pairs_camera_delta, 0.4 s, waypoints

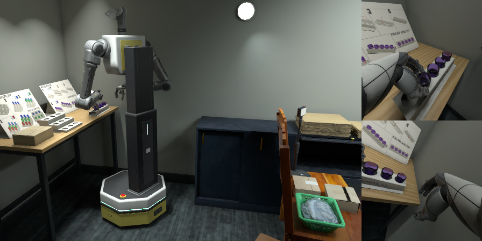R -585 -217 2707, -17 90 39, -78 -37 50, 53, tips 13 16 134, 26 85 135, 7 85 135, -11 44 71. L -758 -116 2545, 32 69 65, 75 23 -62, 37, tips 14 -25 134, 27 -79 135, 7 -76 134, -11 -47 60. Base. Camera 665, 1 -96 -28

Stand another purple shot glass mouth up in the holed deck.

R: position x=+0 y=+0 z=-1 rotation rx=+0.3 ry=+0.1 rz=-0.1 grip=-1 thumb thumb_x=+0 thumb_y=+0 thumb_z=-1 index index_x=+0 index_y=+0 index_z=+0 ring ring_x=+0 ring_y=+0 ring_z=+0 | L: position x=-13 y=-33 z=-26 rotation rx=-0.4 ry=+0.0 rz=-0.3 grip=+25 thumb thumb_x=-2 thumb_y=+12 thumb_z=+0 index index_x=-1 index_y=-12 index_z=+0 middle middle_x=-1 middle_y=-15 middle_z=+2 ring ring_x=+0 ring_y=+2 ring_z=+6 | base forward=+0 left=+0 turn_left=+0.0
